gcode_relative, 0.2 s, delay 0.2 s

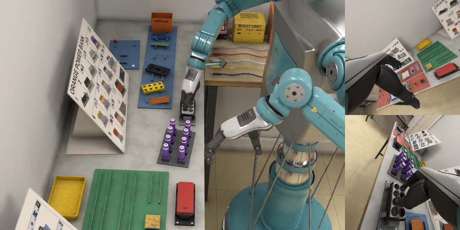R 394 -121 868, 9 4 -100, 57 82 8, 10, tips 15 29 124, 15 62 125, 6 45 62. L 394 409 1179, 0 0 -100, -100 0 0, 96, tips 15 12 123, 21 -106 124, 4 -106 125. Base. Camera 664 1145 1997, -12 -73 -67, -99 16 1

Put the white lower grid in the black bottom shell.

T1 G91 G1 X-0.1 Y0.7 Z-2.1 A-2.5 B0.3 C0.0 S0.0
